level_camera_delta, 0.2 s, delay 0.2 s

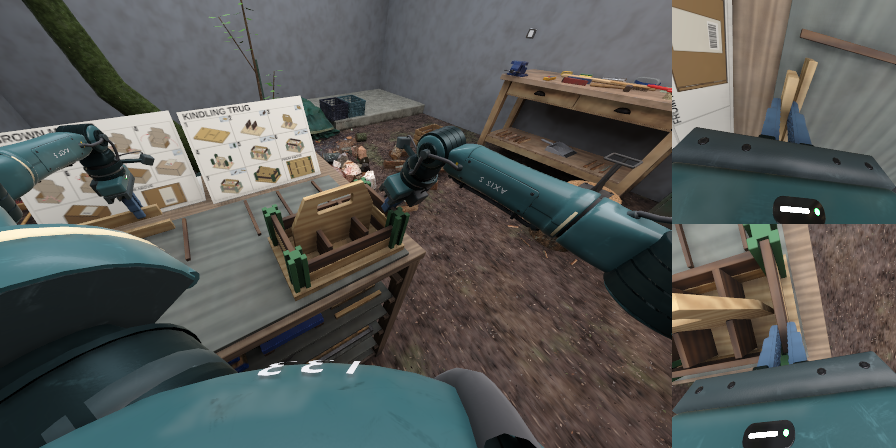R 137 356 450, -21 90 37, 88 0 48, 11. L -558 409 489, 0 100 0, 49 0 -87, 11. Base. Head 29 43. Camera 489, 0 68 73, 100 0 0

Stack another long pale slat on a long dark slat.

R500501500500500500489 L500498500500500500489 B500500500 E499500
